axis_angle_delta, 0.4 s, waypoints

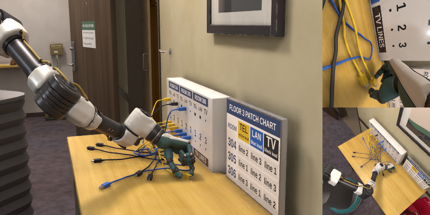R 264 -681 19, -30 -54 -79, 87 -48 0, 17, tips 15 25 124, 15 69 125, 6 44 74, -10 40 66, -21 39 59. Base. Camera -933 -1306 496, 84 50 -19, 51 -86 -2

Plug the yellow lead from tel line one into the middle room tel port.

position: -0.9 0.4 0.4; gripper: 1.6; thumb: 0.0 0.0 0.0; index: 0.0 0.0 0.0; middle: 0.0 0.0 0.0; ring: 0.0 0.0 0.0; little: 0.0 0.0 0.0
